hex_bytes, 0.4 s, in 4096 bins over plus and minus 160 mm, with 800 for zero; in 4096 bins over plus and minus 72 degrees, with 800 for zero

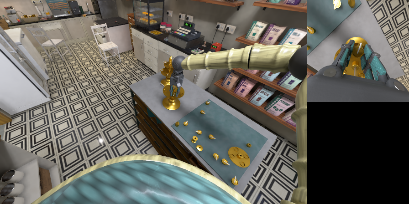R 154 577 614, 0 100 -1, -96 1 29, 29. Base. Camera 1642, 0 74 67, 100 0 0

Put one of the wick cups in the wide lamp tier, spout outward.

7B789B8A18017F87FEC65800800800
